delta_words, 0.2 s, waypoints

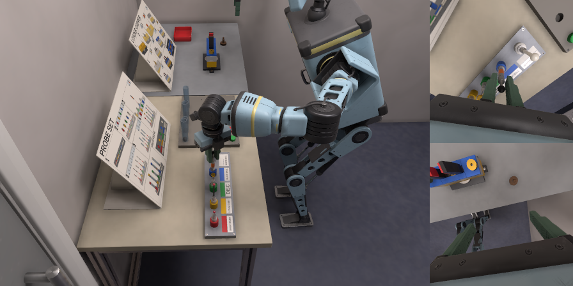R 109 717 1680, 0 100 0, -2 0 100, 110. L -7 844 781, 0 100 0, 85 0 52, 18. Base. Camera 935, 0 70 71, 100 0 0

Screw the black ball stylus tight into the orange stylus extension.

R right 0 L up 1 ccw 18 close 8 B500500500
